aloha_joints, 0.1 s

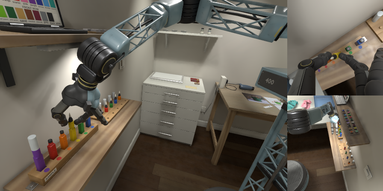R joints 38 76 65 95 72 -58 30, 889 -10 119, 44 -13 -89, -75 -61 -28, 21, tips 0 -23 176, 30 123 158, 0 21 178, -30 124 158. Torso joints 691. Base. Camera 646 447 443, -3 -91 -41, -100 0 7
[0.669, 1.332, 1.141, 1.659, 1.265, -1.008, 0.521, 0.14, 0.000, -0.023, 0.176, 0.030, 0.123, 0.158, 0.000, 0.021, 0.178, -0.030, 0.124, 0.158, 0.691, 0.000, 0.000, 0.000]

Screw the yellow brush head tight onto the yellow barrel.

[0.682, 1.363, 1.178, 1.659, 1.243, -1.043, 0.783, 0.09, 0.000, -0.019, 0.176, 0.030, 0.125, 0.157, 0.000, 0.018, 0.178, -0.030, 0.125, 0.157, 0.690, 0.000, 0.000, 0.000]
